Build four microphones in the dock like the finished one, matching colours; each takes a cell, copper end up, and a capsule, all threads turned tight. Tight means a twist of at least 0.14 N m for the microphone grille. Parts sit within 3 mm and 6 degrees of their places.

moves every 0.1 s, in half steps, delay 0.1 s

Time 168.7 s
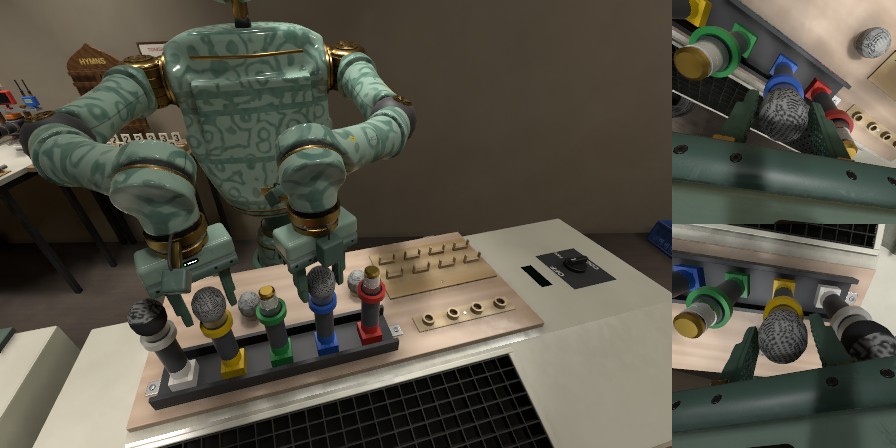C535 R452590324501600499430500429054e392539367 L493590334499600500570501571054e528543398

R499500501500394500500 L499498501500394500500
R499498501500394500500 L499500501501394499500
R500500503500394500500 L501500501501394499500
R500500500499394501500 L501498501500394500500
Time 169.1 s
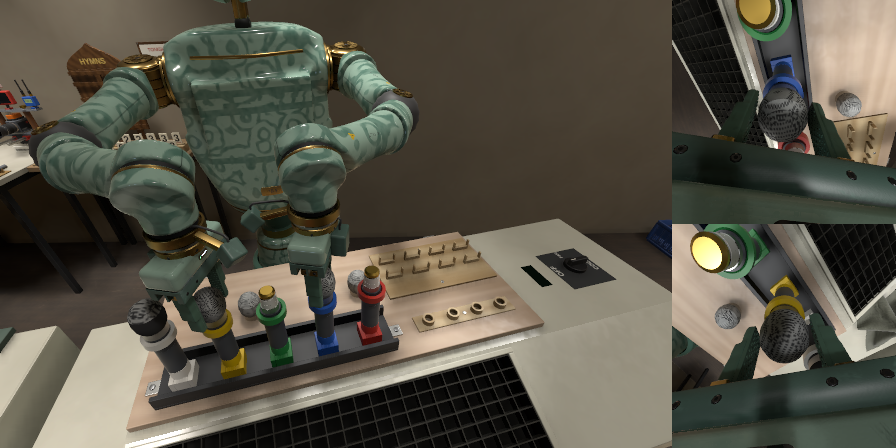C535 R452590324501600499510499400054e393542367 L493590334500600500490500599054e529540397

R500500500499396501500 L499498501500396500500
R501498501500394500500 L499498501500394500500
R500498500500394500500 L499498501500394500500
R499500501500396500500 L501500501500394500500e506476500
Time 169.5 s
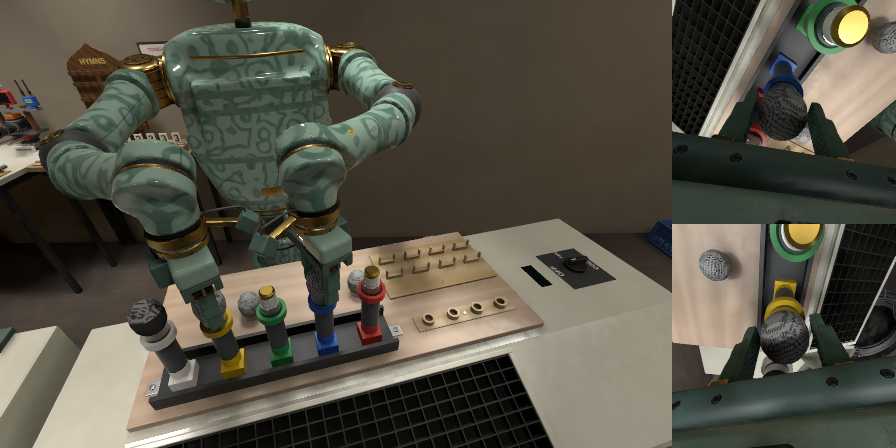C535 R452590324501600499571499429054e394546368 L492590334499600499429500571054e530537397

R501500501500396500500 L501498501500396500500
R501500501500394500500 L501498501500394500500
R500498500499394499500 L499498501500394500500
R499498501499394499500 L500498500501394499500
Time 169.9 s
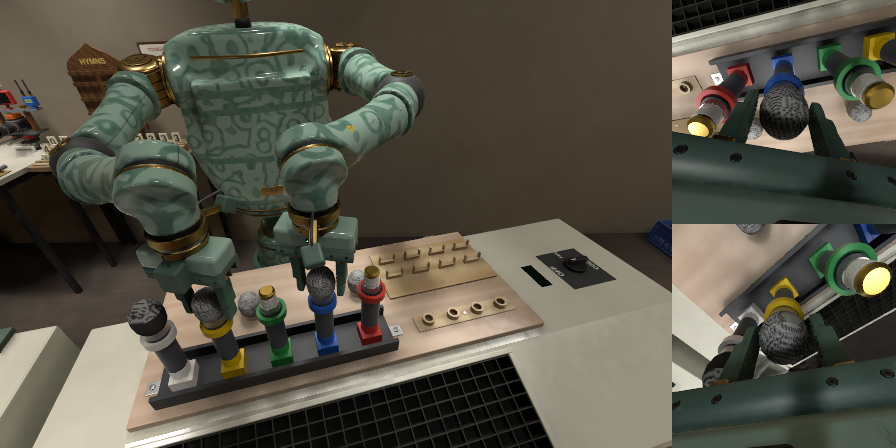C535 R452590324501600499600499508054e395549369 L493590334499600499400499491054e530532397

R499498501499394501500 L499498501500396500500
R500500500499394501500 L499498501500394500500
R501500501500402500500 L501498501500402500500
R501498501500438500500 L500500500500438500500
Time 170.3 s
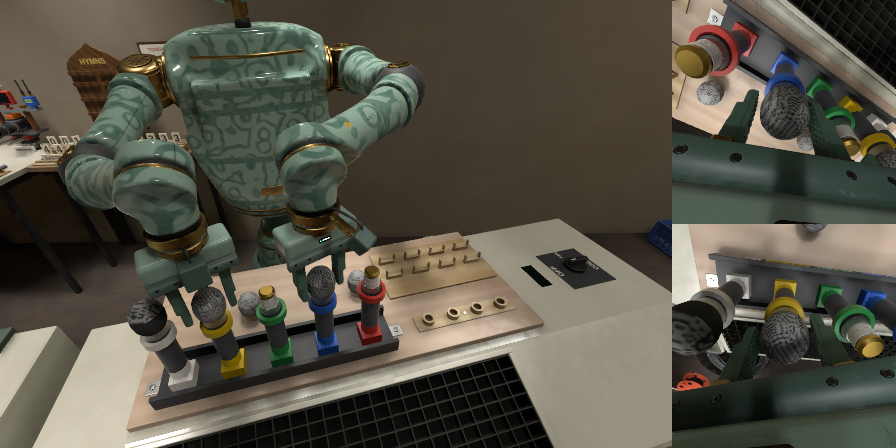C535 R452590324501600499573500568054e397552370 L493590334500600500427499431054e529529397

R499498501500478500500 L500498500500478500500
hold
hold
R500500500500504500460 L499500501500504500460
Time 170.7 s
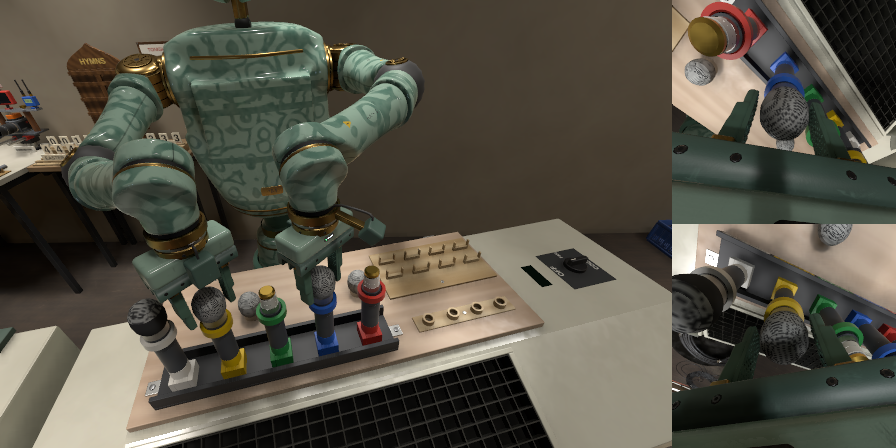C535 R452590324501600499566500575054e397552370 L493589334500600500435499424054e529528397

R500500500500514500460 L499500501500514500460
R499498501500550500490 L499500501500550500460
R499498501500586500490 L500500503499588501490
R500500503500606500490 L500500503499606501490
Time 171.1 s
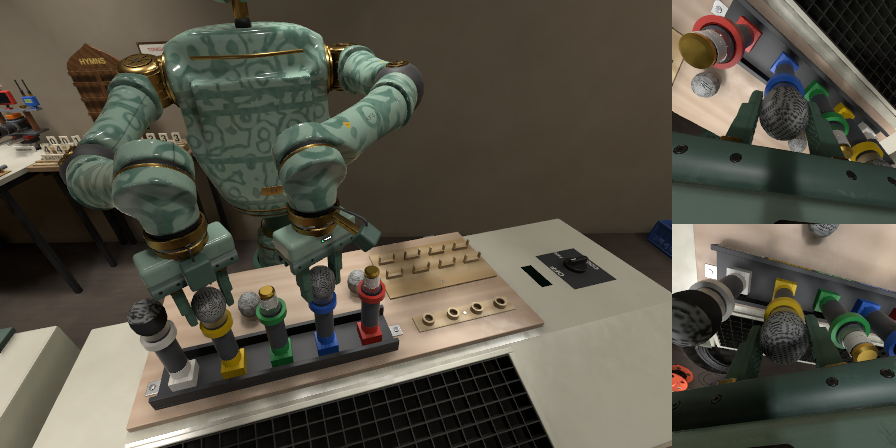C535 R452590324501600499592499540045e396551369 L493589334500600499408499461045e530530397

R501500501500610500500 L499500501500610500490
R499500501500610500500 L499500501500610500500
R499500501500610500500 L499500501501608501500
R499500501500610500500 L499500501501610501500e499514501
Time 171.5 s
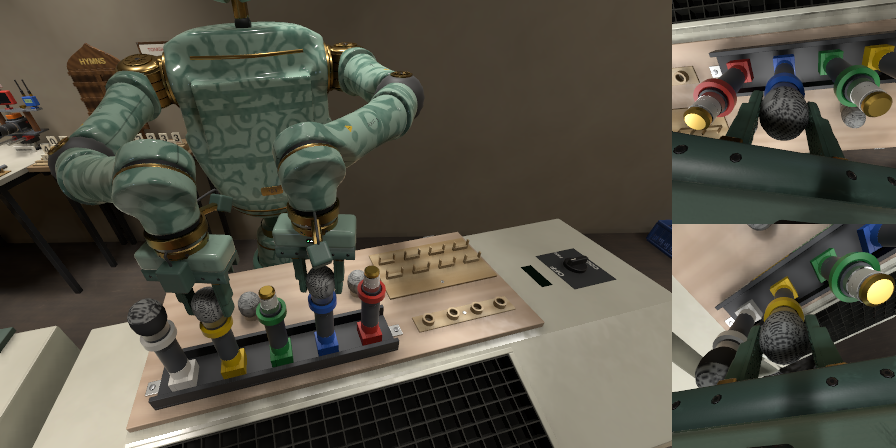C535 R452590324501600499595499470045e394547368 L493589334500600499404500529045e530535397

R499500501500610500500 L499500501501610501500
R499500501500610500500 L499500501500610503500
R499500501500610500500 L499502501500610503500
R499500501500610500500 L497502503501610501500
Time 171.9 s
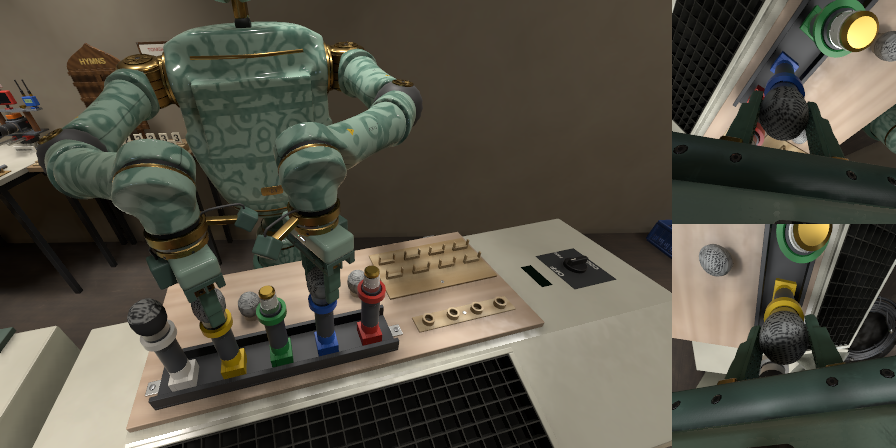C535 R452590324501600499544499410045e393544367 L493589334500600499455501589045e530538397

R499500501500610500500 L497502503501610501500
R499500501500610500500 L497502503501612501500
R499500501500610500500 L500502503503610500500
R499500501500612500500 L500502503503610500500
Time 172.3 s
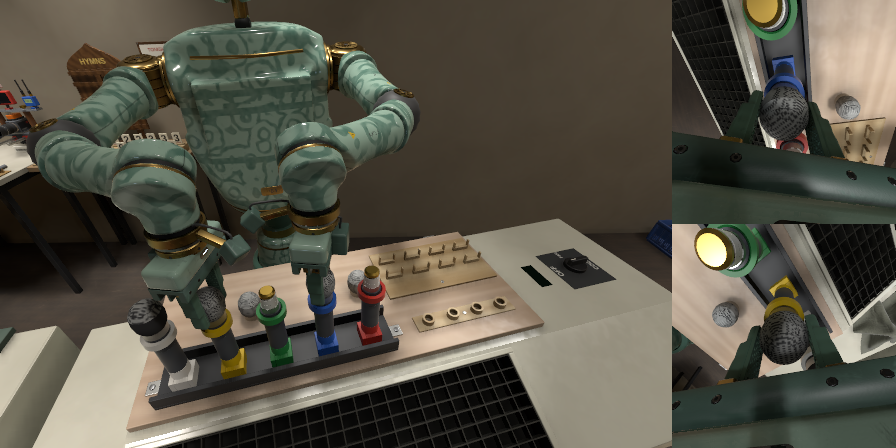C535 R452590324501600499466499406045e392540367 L493589334499600499534502594045e529542398

R499500501500610500500 L500502503503610500500
R500500500500610500500 L499502504501612499500
R500500500500610500500 L500502503500610500500
R499500501500610500500 L500502503500610500500
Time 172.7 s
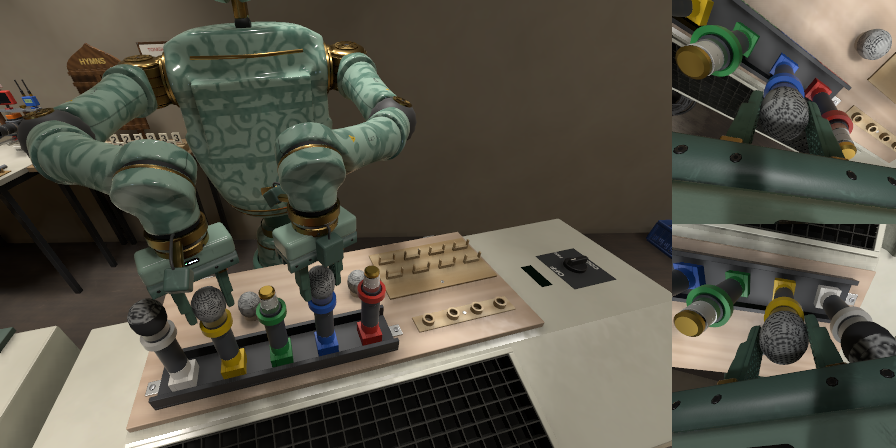C535 R452590324501600499408500460045e392536366 L492589334499600499592501540045e527545398

R499500501500608500500 L500502503500608500500
R499500501500598500500 L499502501500598500500
R499500501500586500500 L499502501500586500500
R499500501500568500500 L499502501500568500500
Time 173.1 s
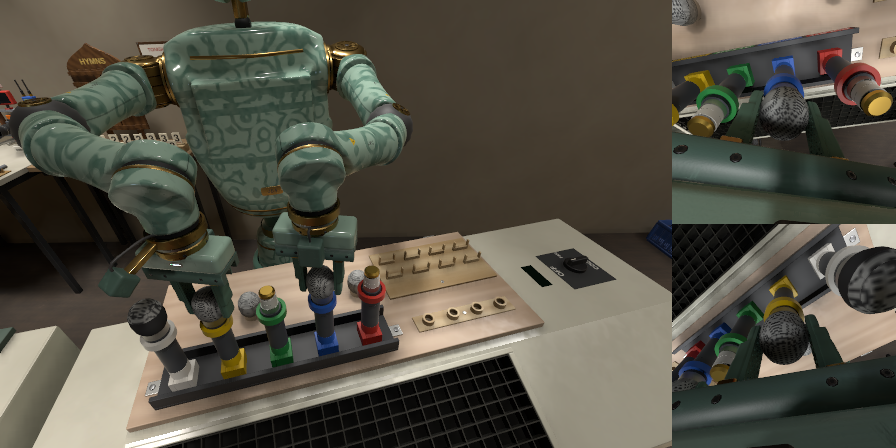C535 R452590325501600499405502531045e391532366 L493589334500600499595500469045e526548398

R499500501500552503500 L499502501500552500500
R499500501500530503500 L499502501501530501500
hold
hold
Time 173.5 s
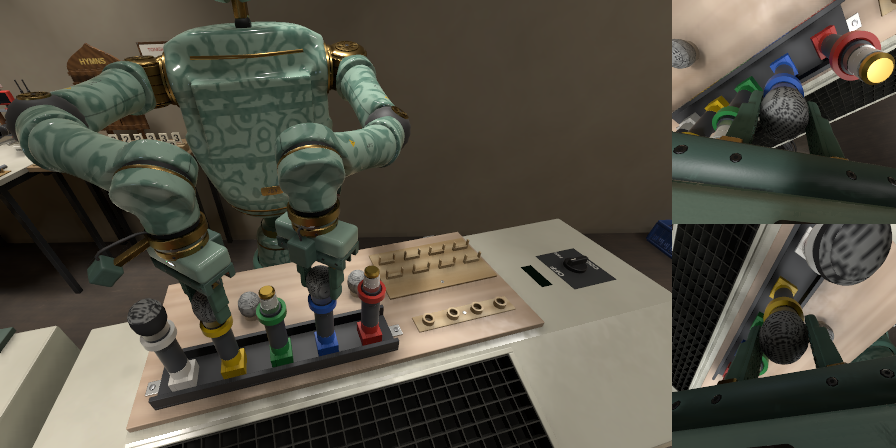C535 R452590324501600499415501552045e392531366 L493590334500600499585500448045e525548398

R499500501500502500500
hold
R499500501500502500518 L499502501500502500518
hold
R500500500
hold
